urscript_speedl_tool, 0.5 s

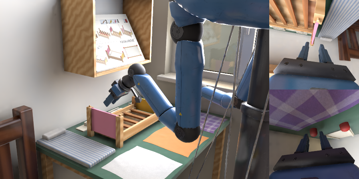R 332 626 1695, -31 71 64, -90 1 -44, 38. L -106 439 1227, -54 74 39, -58 0 -81, 36. Base. Camera 1399, 1 29 96, 100 -2 0

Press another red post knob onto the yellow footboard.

speedl(in_tool([0.000, 0.000, 0.028, 0.00, 0.00, 0.00]), a=5) # right
rq_move(153) # right
speedl(in_tool([0.000, 0.000, 0.000, 0.00, 0.00, 0.00]), a=5) # left
rq_move(158) # left
set_base([0.000, 0.000, 0.000])
